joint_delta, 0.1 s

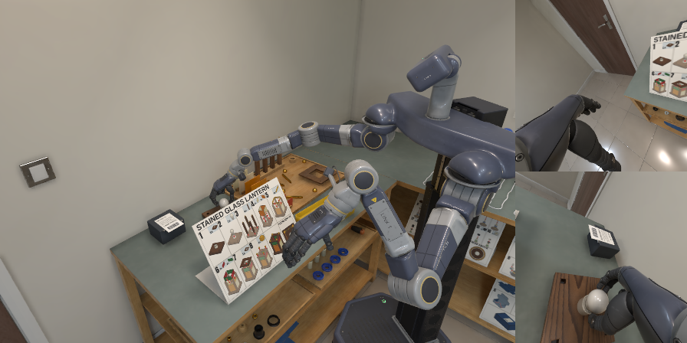R joints 51 77 -97 41 89 -39 -5, 658 -468 93, 0 0 -100, 100 -9 0, 47, tips 15 16 124, 24 77 125, 6 77 125, -10 40 62, -22 40 57. L joints 28 69 -32 98 36 -115 25, 535 210 362, 0 0 -100, -100 0 0, 96, tips 15 12 123, 21 -106 124, 4 -106 125, -13 -107 122, -28 -104 102. Torso joints 579. Base. Camera 800 796 963, -21 -84 -49, -96 26 -4

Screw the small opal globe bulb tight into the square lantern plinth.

R495483548466551475345491t500505500i500496500m500495500r500500503l501499502 B500500500
